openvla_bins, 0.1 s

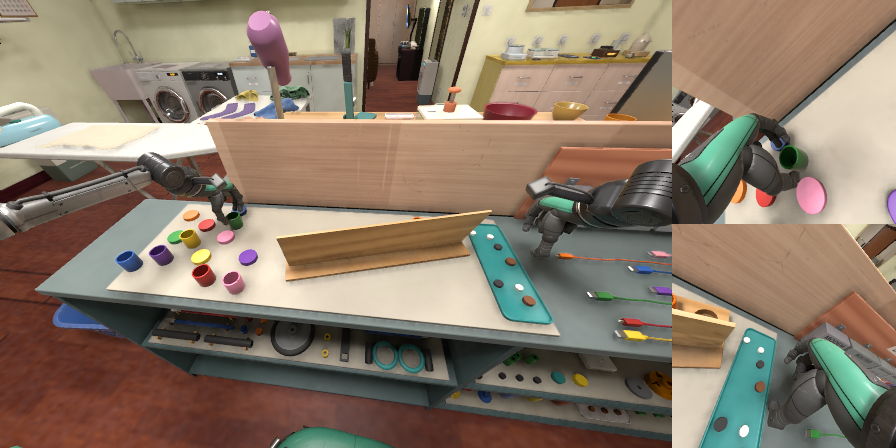R 419 34 481, 3 73 69, 37 -65 67, 42, tips 15 9 118, 15 88 124, 6 43 74, -10 40 66, -21 39 60. L -300 -29 642, 2 73 68, -21 67 -71, 45, tips 15 -16 124, 24 -77 125, 6 -77 125, -10 -40 66, -22 -39 60. Base. Head 12 34. Camera 463, -3 -73 -68

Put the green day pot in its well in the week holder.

128 134 134 127 128 128 75 128 131 128 129 125 127 128 128 128 128 128 128 128 128 128 128 130 129 128 128 128 97 128 128 128 128 128 128 128 128 128 128 128 128 128 128 128 128 128 128 128 128
